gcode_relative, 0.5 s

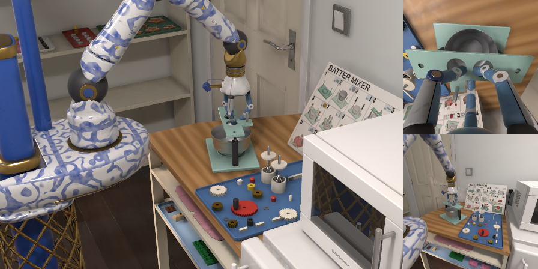R 506 -26 929, -2 -1 -100, 72 70 -2, 16, tips 0 -17 145, 11 6 146, -15 9 146. Base. Camera -266 -1564 1753, 35 82 -45, 91 -41 -4

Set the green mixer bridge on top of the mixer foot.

G91 G1 X-0.3 Y0.2 Z-7.0 A0.0 B0.0 C0.0 S1.4
